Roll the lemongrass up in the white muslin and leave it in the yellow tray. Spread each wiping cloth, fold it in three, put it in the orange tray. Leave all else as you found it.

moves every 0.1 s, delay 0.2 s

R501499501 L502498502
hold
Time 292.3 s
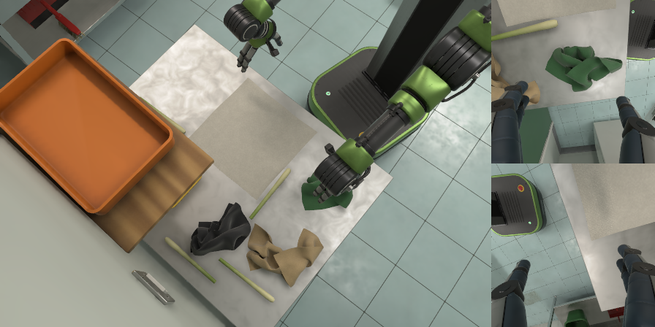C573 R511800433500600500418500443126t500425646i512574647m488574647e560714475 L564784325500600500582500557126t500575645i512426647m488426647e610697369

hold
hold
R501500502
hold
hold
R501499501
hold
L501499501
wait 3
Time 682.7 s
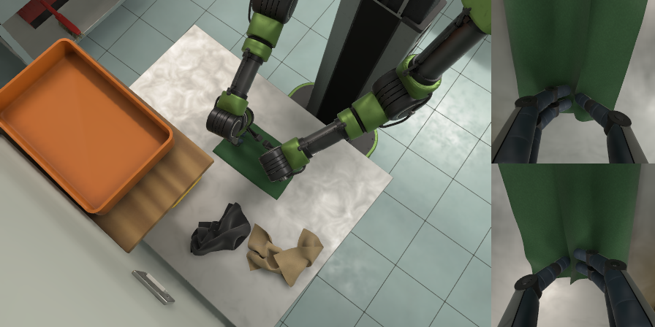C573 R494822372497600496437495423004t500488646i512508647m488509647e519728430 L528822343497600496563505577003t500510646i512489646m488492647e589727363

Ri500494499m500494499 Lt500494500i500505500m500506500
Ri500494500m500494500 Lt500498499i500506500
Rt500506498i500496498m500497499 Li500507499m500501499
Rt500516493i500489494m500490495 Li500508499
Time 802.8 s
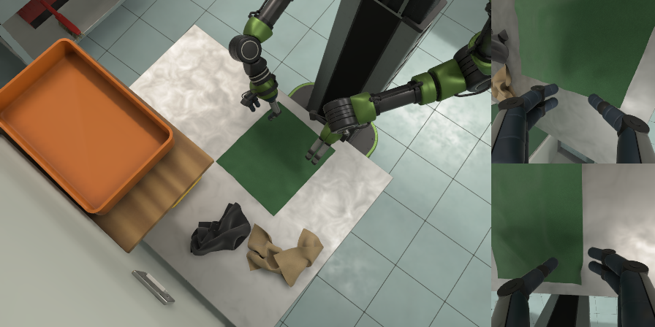C573 R511807386500598480421512560044t500469645i512530646m488530646e546724471 L552808351471590468560543567044t500531645i512470646m488470647e636725380

R489499486501479508500 L488499487
R489499487501479508500 L489500487502500498500
R490499486501479508500 L488499486502500498500
R491500487502478507500 L488500486502500497500
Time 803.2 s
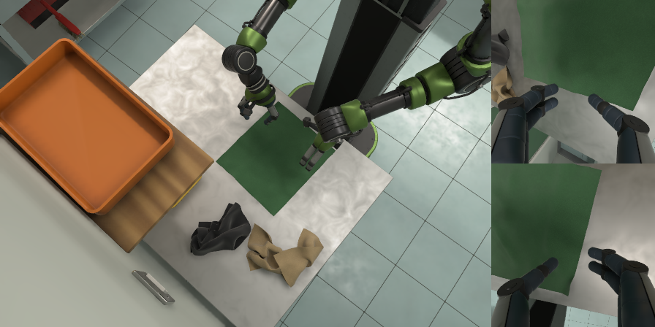C573 R507806380494598480407502538044t500469645i512530646m488530646e540726465 L548807347474592470562540568044t500531645i512470646m488470647e629727380

R491500487503478506500 L488500486502501497500
R490500487504478505500 L488500487503501497500
R491501487504478504500 L488500487504501497500
R491501487504477504500 L488501487504500497500
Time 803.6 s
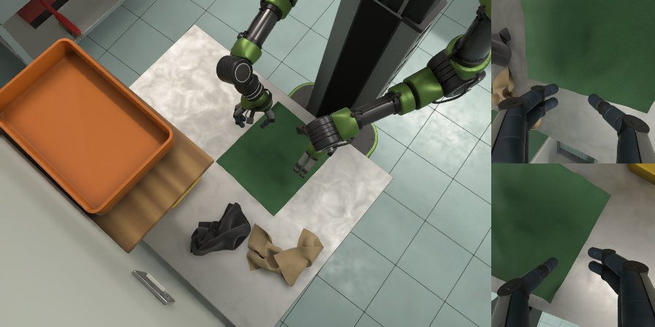C573 R503806376491598480401494512044t500469645i512530646m488530646e535728458 L544808342476593473563536569044t500531645i512470646m488470647e622729378

R492502487504477504500 L488501486503500497500
R492502487504478504500 L489502487503500497500
R493503487504478505500 L489502487503501496500
R493503488504478505500 L489502487503501496500
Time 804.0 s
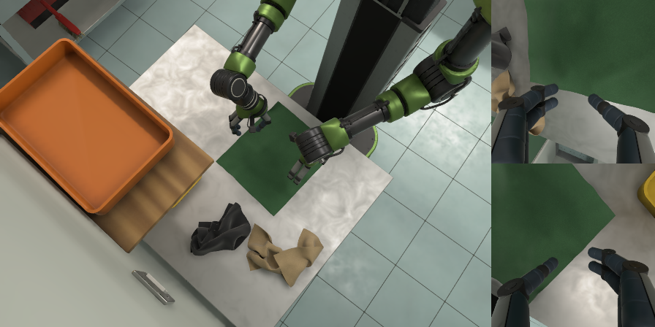C573 R500807371492598483402489484044t500469645i512530646m488530646e529730450 L539808337480595478565530570044t500531645i512470646m488470647e613730374

R494504488504478505500 L488502487503501497500
R494504488504478504500 L489503487504500497500
R494505488504478504500 L489503487504500497500
R494505488504477504500 L489503487504501497500
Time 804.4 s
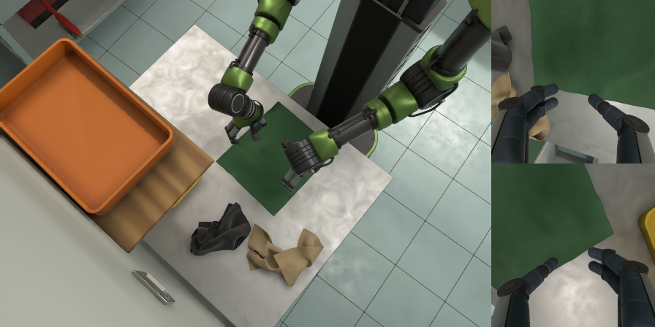C573 R497809367490598485410485459044t500469645i512530646m488530646e525730442 L535809332484597481567525570044t500531645i512470646m488470647e605730370

R494505489504478504500 L489503488503501497500
R496504491503482504500 L491503490502501497500
R497503494502487503500 L494502493
R499501497 L497501497501500499500
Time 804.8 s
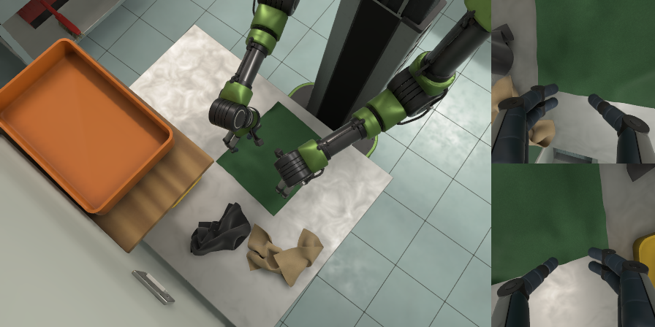C573 R495811363490599487425483436044t500469645i512530646m488530646e521729434 L531811328487598486568519571044t500531645i512470646m488470647e597729365

hold
hold
hold
hold
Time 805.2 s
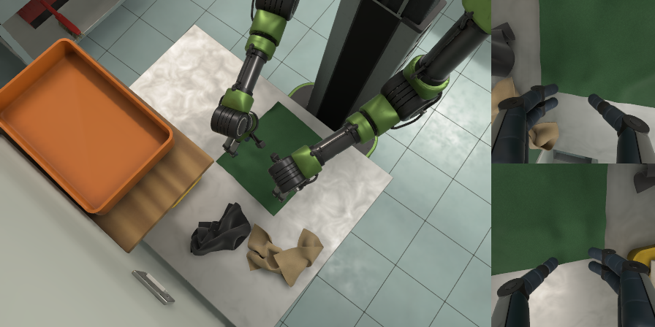C573 R494811361489599487431483429044t500469645i512530646m488530646e521729433 L530811326489599487568517571044t500531645i512470646m488470647e595728364

hold
L501499501
R501499501
hold
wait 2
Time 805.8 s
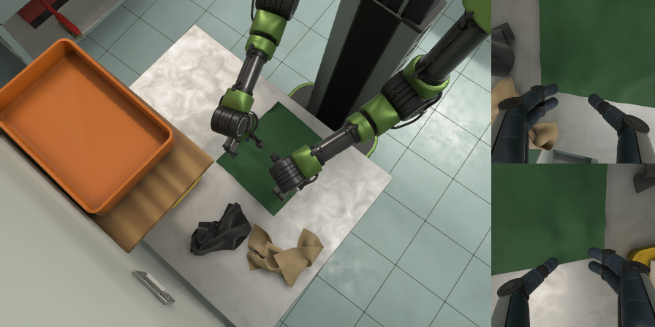C573 R495811361489599487431483429044t500469645i512530646m488530646e521729433 L530811327489599487568517571044t500531645i512470646m488470647e596728364

R501504501501500499500 L500504501501500499500
R501510501503500498500t500504500i500498500m500497500 L500509502503500497500t500499500i500501500
R500517501505501496500t500500501i500501500m500500501 L498516503505501495500
R500520501507501494500t500499500i500499500m500499500 L497520503507501494500
R500519501506501494500t500499500 L498519502506501495500
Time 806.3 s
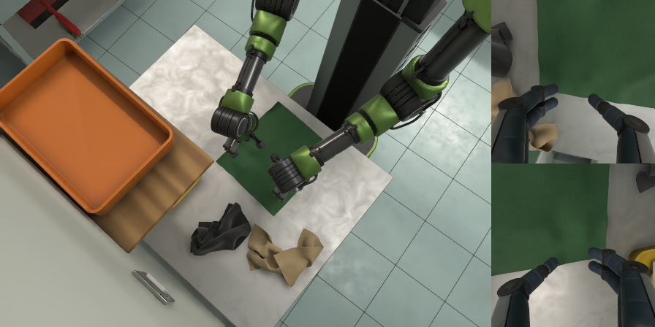C573 R495813361490599489431485429042t500471645i512530646m488529646e520728430 L530813327491599489569514571044t500531645i512470646m488470647e592728362

R500515501504500496500 L500515501504501497500
R501512502503500498500 L501512501503501498500
R501510502502500498500m500501500 L501510501502500498500
R501508502502500498500 L501508501502500498500
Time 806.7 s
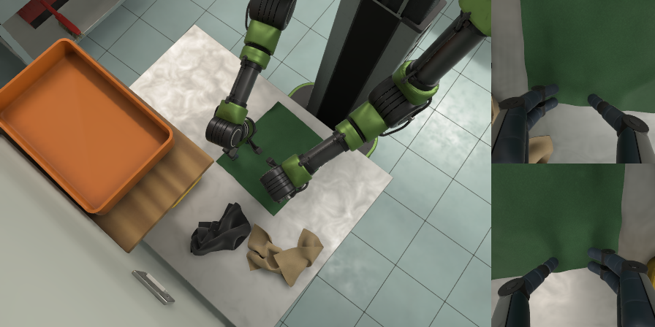C573 R494820362496600496430494429043t500469646i512529646m488529646e516727423 L529820328496600496570506571043t500530645i512471646m488470647e586726358

R500505500502500498500 L500506501
L500503500501500499500
R500502500
hold
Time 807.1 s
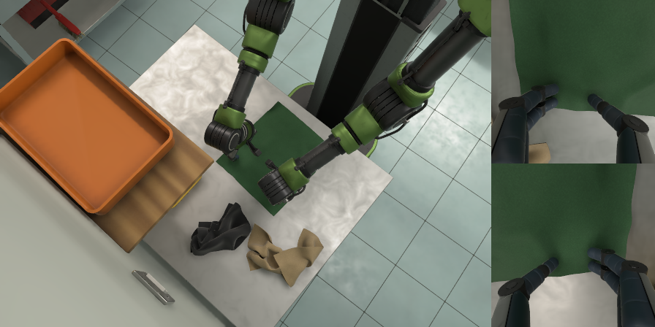C573 R495822362499600498430498429043t500470645i512529646m488529646e515725420 L530822328498600498570503571043t500530645i512471646m488470647e582724356

hold
hold
Rt500505500i500496500m500495500 Lt500496500i500505500m500505500
hold
Ri500496500 Li500505500
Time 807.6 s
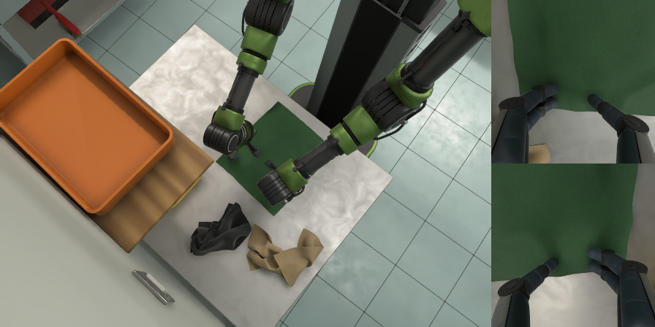C573 R495822362499600499430499429043t500470645i512529646m488529646e514725419 L529822328499600498570502571043t500531645i512471646m488470646e582724356

Rt500504500i500496500m500495500 Lt500496500i500505500m500505500
Rt500504500i500496500 Lt500496500i500505500
Rt500504500i500496500m500496500 Lt500496500i500505500m500504500
Rt500504500i500496500m500496500 Lt500496500i500505500m500504500
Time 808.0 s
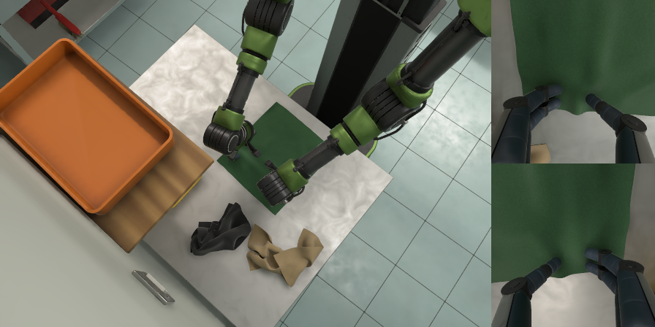C573 R495822362499600499430499429032t500475645i512524646m488524646e514725419 L529822328499600498570502571033t500526645i512477646m488476646e582724356

Rt500504500i500496500m500496500 Lt500496500i500504500m500504500
Rt500504500i500496500m500496500 Lt500496500i500504500m500504500
Rt500504500m500496500 Lt500496500i500504500m500504500
Rt500504500i500496500m500496500 Lt500496500i500504500m500504500
